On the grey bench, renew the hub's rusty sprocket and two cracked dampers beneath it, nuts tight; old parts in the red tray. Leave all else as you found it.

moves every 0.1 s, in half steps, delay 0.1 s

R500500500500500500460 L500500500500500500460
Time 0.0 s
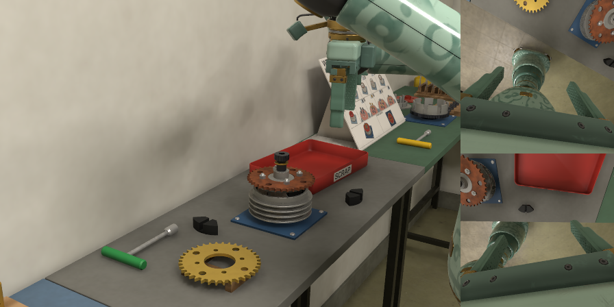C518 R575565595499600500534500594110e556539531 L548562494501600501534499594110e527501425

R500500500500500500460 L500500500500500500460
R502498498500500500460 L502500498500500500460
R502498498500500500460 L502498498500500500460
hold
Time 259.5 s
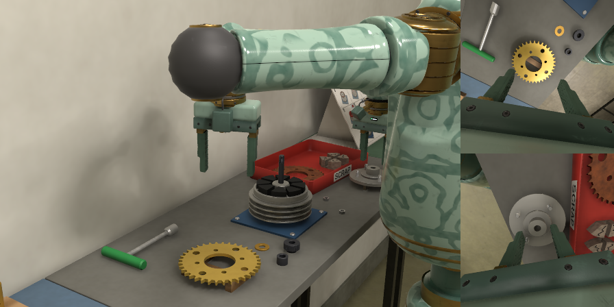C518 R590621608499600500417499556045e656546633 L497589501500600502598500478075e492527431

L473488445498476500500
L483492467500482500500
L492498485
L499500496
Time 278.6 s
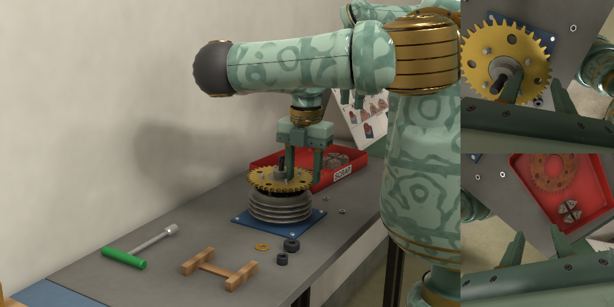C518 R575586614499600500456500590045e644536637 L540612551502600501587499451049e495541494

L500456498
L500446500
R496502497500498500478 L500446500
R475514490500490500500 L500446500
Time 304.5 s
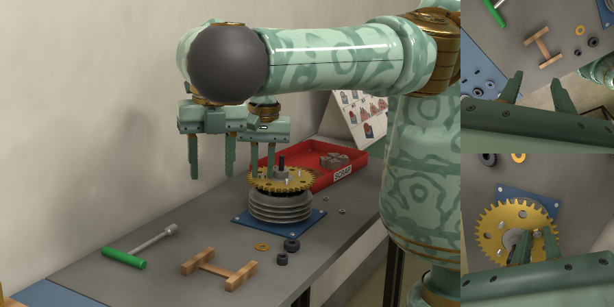C518 R516611554499600500400499499021e572560601 L492587491500600500598500519049e498526418

R500498500500380500500e506524491
R502500500500380500500
R502500500500382500500
R500498500500382502500
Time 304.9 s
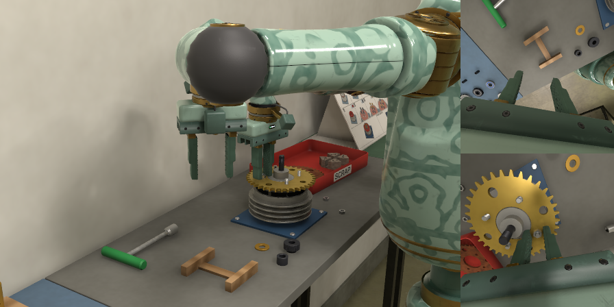C518 R516611554500600500436500423021e573564599 L492587491500600500598500519049e498526418

R500500500500380502500
R500500498500382500500e506522487
R502500500502382500500
R502500500502380500500
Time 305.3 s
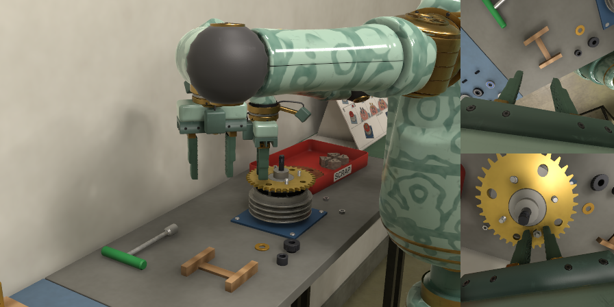C518 R516611554500600500518500402021e574568597 L492587491500600500598500519049e498526418

R500498500500380500500
R500498500500390500488e507518485
R500500500500430500500
hold
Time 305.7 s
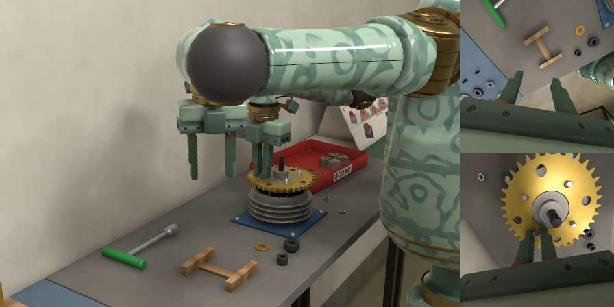C518 R516611554499600500584501445012e575571595 L492587491500600500598500519049e498526418

R500500500500496500500
R500500500500508500497
R502500500500548500497
R502500500500592500505
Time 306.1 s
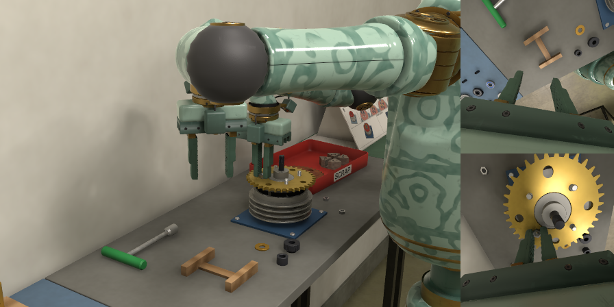C518 R516611554499600500586501448012e575572594 L492587491500600500598500519049e498526418

R502500500500616500500
R502500500500620500500e496486510
R502500498500620500500
R502500498500618500500
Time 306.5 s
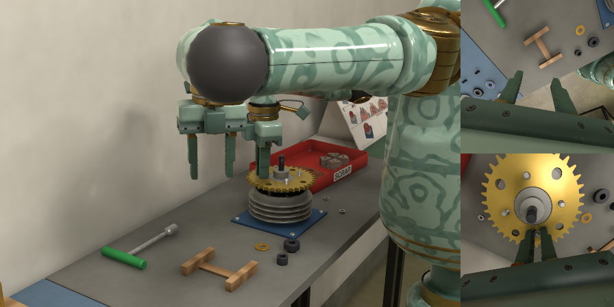C518 R516611554499600500526500403012e574568597 L492587491500600500598500519049e498525418

R502500498500620500500
R500500500500620500500e496486510
R500500500500618500500
R500500500500618500500
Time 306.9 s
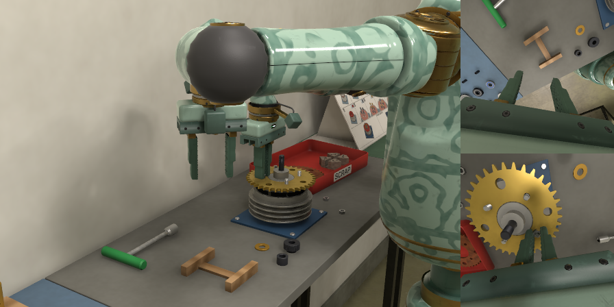C518 R516611554499600500434500425012e573565599 L492587491500600500598500519049e498526418

R500500498500618500500
R500500498498620500500
R500500498498620500500e497486506
R500500500500620500500
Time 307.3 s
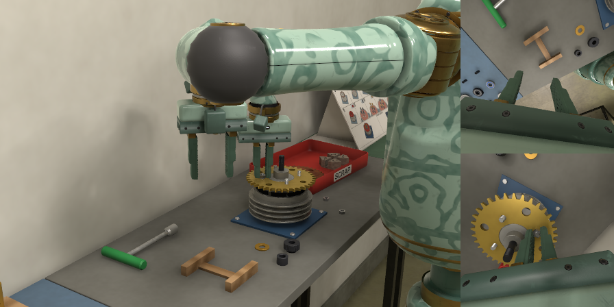C518 R516611554499600500400499491012e572560601 L492587491500600500598500519049e498526418

R500500500500618500500
R500500500500618500500
R500500500500620500500
R500500500500620500500e495484503
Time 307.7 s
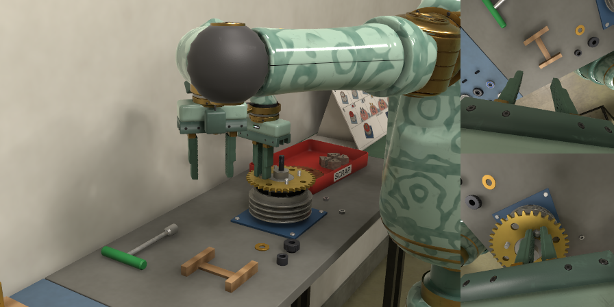C518 R516611554499600501437499577012e571556602 L492587491500600500598500519049e498526418

R500500500500618500500
R500500500500620500500
R500500500500620500500
R500500500500618500500
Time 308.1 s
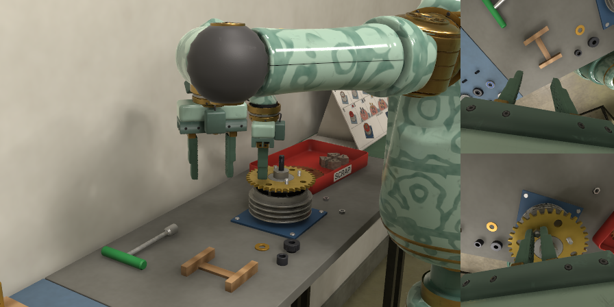C518 R516611554499600501508499600012e570552603 L492587491500600500598500519049e498526418

R500500500500618500500e497484504
R500500500500610500500
R500500500500570502500
R500500500500526502500
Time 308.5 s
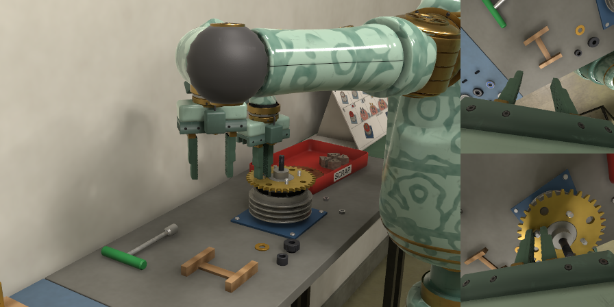C518 R516611554500600500580500560012e569547604 L492587491500600500598500519049e498526418

R500500500500504500500
hold
R500500500500500500500
R500500500500500500510
R500500500500500500509
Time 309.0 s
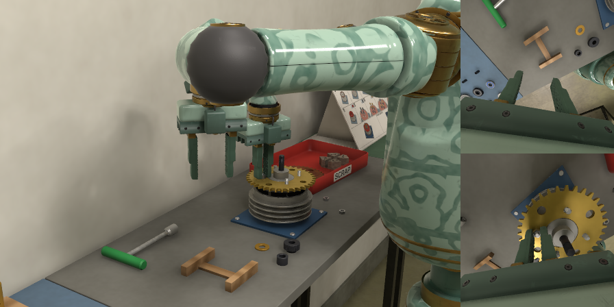C518 R516611554499600500587500550012e569547604 L492587491500600500598500519049e498526418

R500500500500492500500
R502500500500456500500
R502498500500416500500
R500498500500394500500
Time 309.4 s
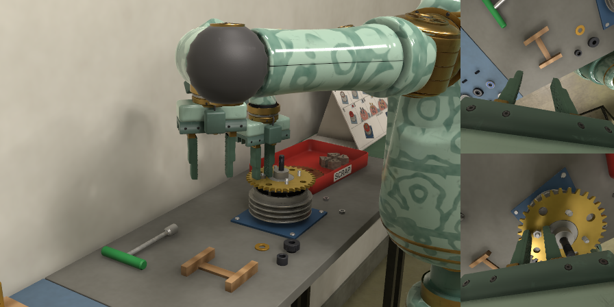C518 R516611554499600500580500560021e569547604 L492587491500600500598500519049e498526418

R500500500500390500500
R500500498500390500500
R502500500500390500500e509526497
R502500500500390500500
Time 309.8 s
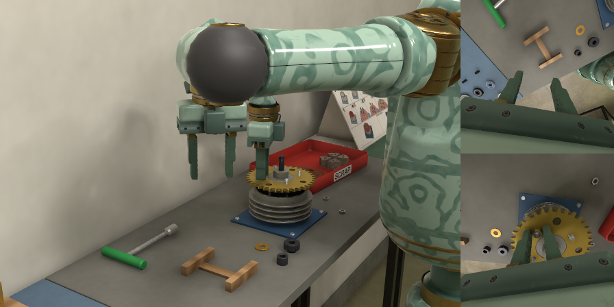C518 R516611554499600500513500599021e570551603 L492587491500600500598500519049e498526418

R502500500500390502500
R500498500500392502500
R500500500500390500500
R500500500502390500500
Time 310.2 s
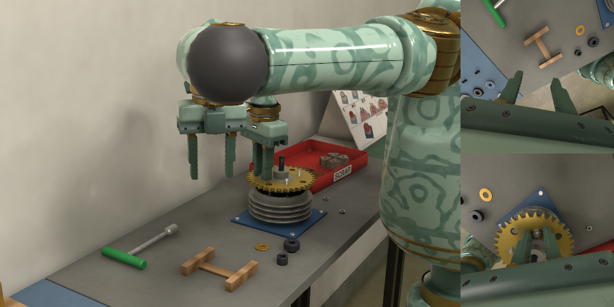C518 R516611554499600500446500584021e571556603 L492587491500600500598500519049e498526418

R502500498502390500500e506522491
R502498498500390500500
R500500500500390500500
R500500500500390502500
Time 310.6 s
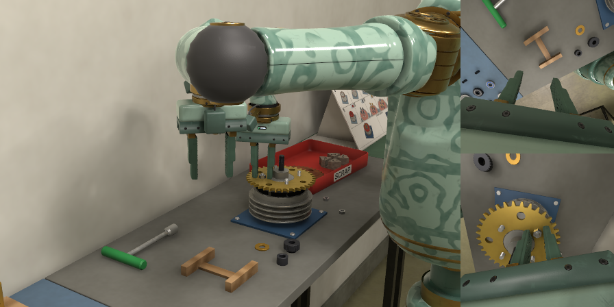C518 R516611554500600500400500509021e572560601 L492587491500600500598500519049e498525418

R500500500500390502500
R502500500502390500500e504520490
R502498498502390500500
R500498498500390500500
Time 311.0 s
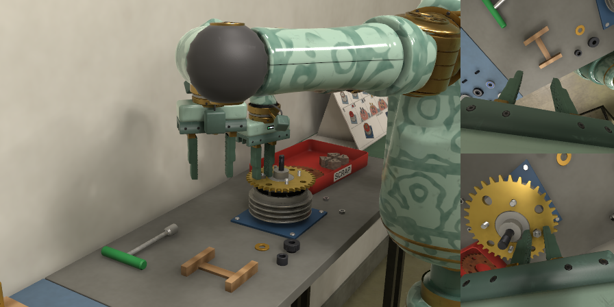C518 R516611554499600500424499435021e573564600 L492587491500600500598500519049e498526418

R500500500500390500500
R500500500500392500500e506520489
R500500500500392500500
R502500500500390500500
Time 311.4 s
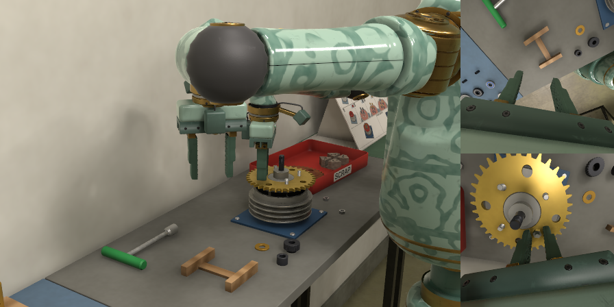C518 R516611554499600500485500401021e574567598 L492587491500600500598500519049e498526418

R502500500500390502500
R500498500500390502500e506520487
R500498500500398500500
R500500498500436500500
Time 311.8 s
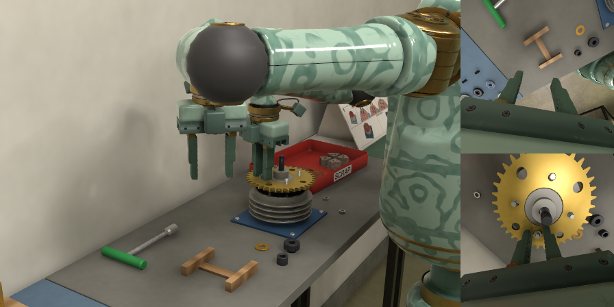C518 R516611554499600500569501427021e575571595 L492587491500600500598500519049e498526418

R500500500500476500500
R502500500
R502500500500500500488
hold
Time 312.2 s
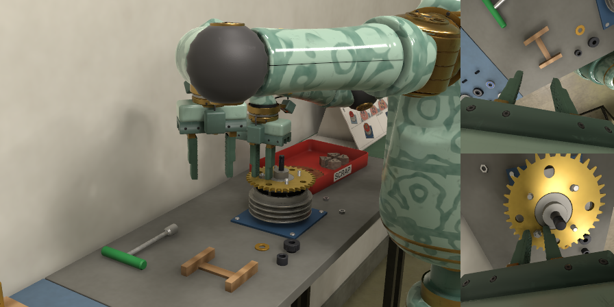C518 R516611554499600500587501450021e575572594 L492587491500600500598500519049e498526418

hold
hold
R500498500500508500497
R500498500500546500505
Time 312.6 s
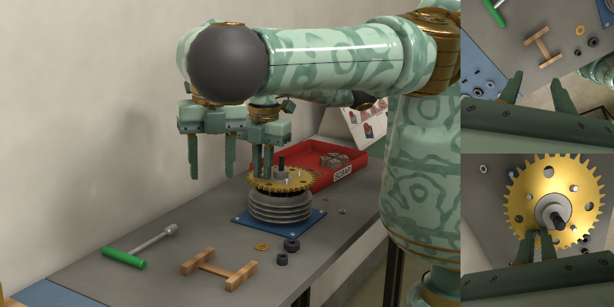C518 R516611554499600500586501450012e575572594 L492587491500600500598500519049e498526418

R500500500500586500500
R500500500500606500500e496488510
R500500500500610500500
R500500500500610500500
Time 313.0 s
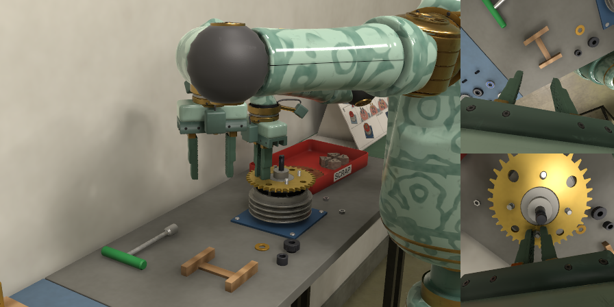C518 R516611554499600500541500409012e575570596 L492587491500600500598500519049e498526418

R500498500500610500500
R500498500500610500500e495486507
R500498500500612500500
R500498500500612500500
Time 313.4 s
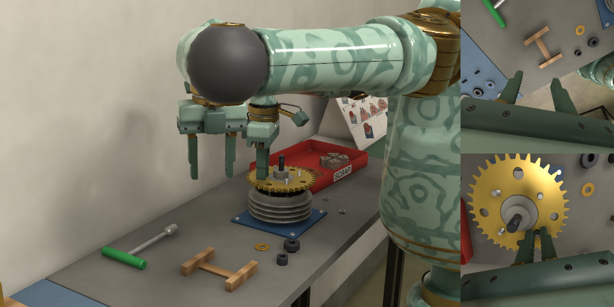C518 R516611554499600500472500404012e574566598 L492587491500600500598500519049e498526418

R500498500500610500500
R500498500500610500500e495484505
R500498500500610500500
R500498500500610500500
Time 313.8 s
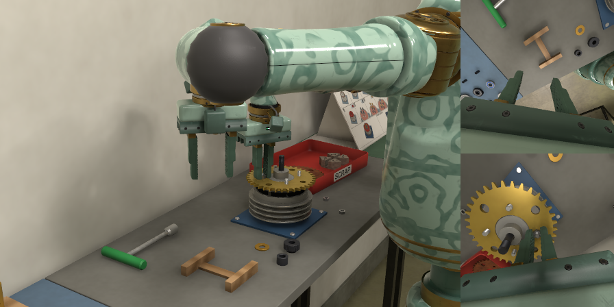C518 R516611554499600500407499464012e573563600 L492587491500600500598500519049e498526418

R500498500500610500500
R500498500498610500500
R500498500498610500500e497486506
R500498500500610500500
